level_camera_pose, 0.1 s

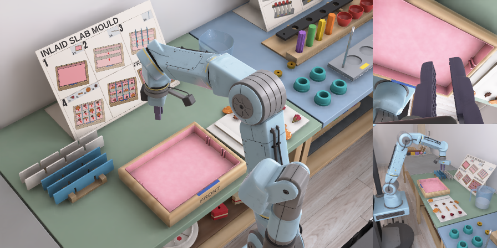R -74 1049 1073, 0 100 0, 16 0 99, 15. Base. Camera 2014, 0 71 70, 100 0 0
R482762518500600500516500599015 B500500500

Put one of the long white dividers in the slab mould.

R471766516500600500500500600015
